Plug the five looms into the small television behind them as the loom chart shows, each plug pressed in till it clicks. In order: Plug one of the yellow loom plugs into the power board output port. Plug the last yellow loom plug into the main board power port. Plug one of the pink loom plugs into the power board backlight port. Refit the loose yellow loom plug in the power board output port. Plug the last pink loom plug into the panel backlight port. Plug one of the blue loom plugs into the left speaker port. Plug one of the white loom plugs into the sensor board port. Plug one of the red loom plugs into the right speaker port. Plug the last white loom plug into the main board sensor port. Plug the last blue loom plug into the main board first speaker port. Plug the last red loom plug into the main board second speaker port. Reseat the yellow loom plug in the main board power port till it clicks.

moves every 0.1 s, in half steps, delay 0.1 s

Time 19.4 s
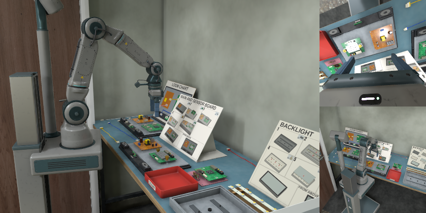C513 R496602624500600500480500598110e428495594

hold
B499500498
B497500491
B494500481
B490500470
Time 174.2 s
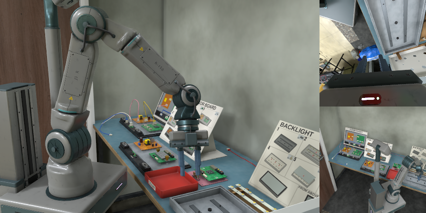C513 R527604456505594466599500515035e455495472

B523502585
B523502583
B522502580
B521502576
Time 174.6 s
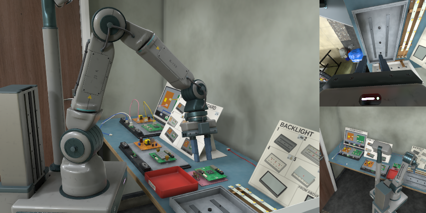C513 R540604483513594468592500539035e466495481

B519502571
B518502567
B517502562
B516502557
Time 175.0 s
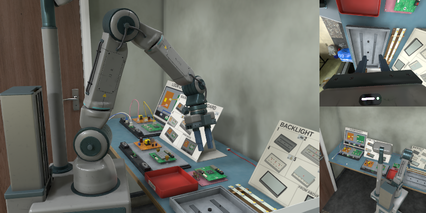C513 R546604507519594472582500557035e473495490

B514502551
R499500497 B512502544
B510502537
B508501530
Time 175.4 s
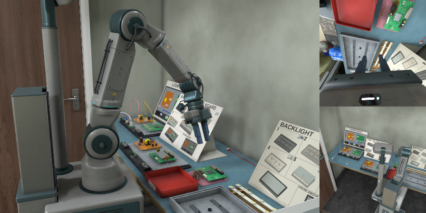C513 R546604526524594475573500569035e478495497

B506501524
B504501518
R501500498 B502501511
hold
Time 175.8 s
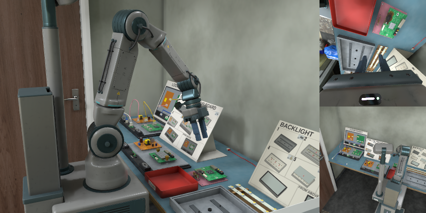C513 R546604534525594477568500574035e479495501

hold
hold
hold
R513506506498500499500 B500500500
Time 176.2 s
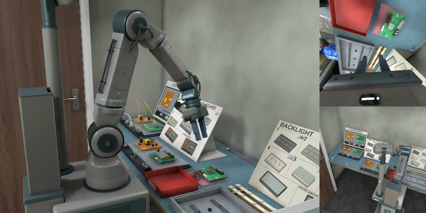C513 R546604534525594477567500574035e479495501

R528514512496500495500
R553526521493500493500
R574536533491500489500
R595546541487500487500
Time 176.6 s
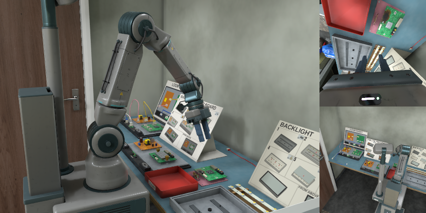C513 R551607536528593474567500574035e486497504

R610554547486500486500
R618558547487500484500
R622560545487500484500
R621560542487500484500e585590564
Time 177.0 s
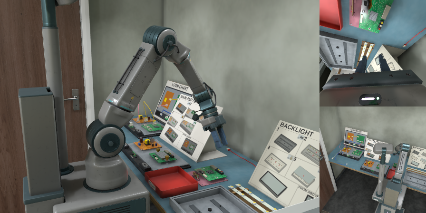C513 R573617545536587466568501574035e505510517

R622560540487500484500e578598559
R623562536488500485500
R622562533488498485500
R620560529488498485500
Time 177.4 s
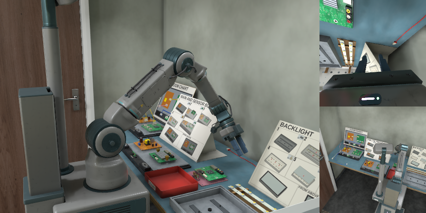C513 R601632555545578457568501573035e525536533

R614558523487498484500
R594552517488498485500
R573544513492500487500
R545528508496500492500
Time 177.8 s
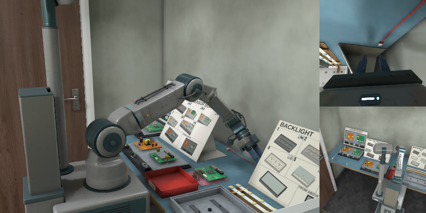C513 R620642559551570451568501573035e531555540

R524518504496498495500
hold
R503502499
hold
